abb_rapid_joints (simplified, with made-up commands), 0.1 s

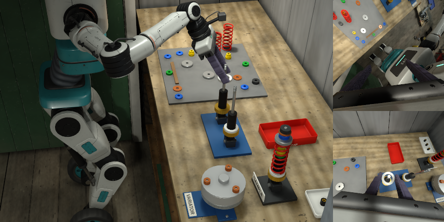R joints 123 73 -111 114 -103 80 -121, 508 -401 215, 48 -16 -86, -33 -94 0, 46. L joints 144 35 -96 88 -20 104 -145, 276 92 466, -28 -31 -91, -51 -76 42, 128. Torso joints 345. Base. Camera 76 -1685 1124, 14 77 -62, 98 -18 -1
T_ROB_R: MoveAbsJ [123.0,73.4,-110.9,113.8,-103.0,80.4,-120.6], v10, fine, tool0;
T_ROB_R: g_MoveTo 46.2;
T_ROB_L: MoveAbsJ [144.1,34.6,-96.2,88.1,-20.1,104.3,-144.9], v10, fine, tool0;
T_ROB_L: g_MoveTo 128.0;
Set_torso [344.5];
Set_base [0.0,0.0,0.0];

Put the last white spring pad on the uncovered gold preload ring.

T_ROB_R: MoveAbsJ [122.3,73.6,-111.1,114.1,-103.7,79.7,-120.3], v30, fine, tool0;
T_ROB_R: g_MoveTo 36.2;
